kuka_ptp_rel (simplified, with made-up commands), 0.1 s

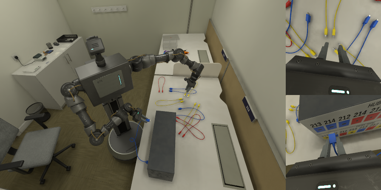R joints 39 3 -87 116 -28 -80 -99, 338 152 162, 49 53 -69, 74 -68 0, 20. L joints 77 83 -121 56 -63 39 124, 243 720 121, -6 -34 -94, -86 49 -12, 32. Torso joints 810. Base. Camera 924 -139 1127, -63 31 -71, 52 85 -9

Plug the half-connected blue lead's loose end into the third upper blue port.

R: PTP_REL {A1 1.47, A2 -0.44, A3 -1.96, A4 -1.17, A5 1.53, A6 0.94, A7 0.80}
R: GRIP(0.0)
L: PTP_REL {A1 -2.82, A2 -2.07, A3 -0.22, A4 -2.20, A5 0.50, A6 2.45, A7 2.25}
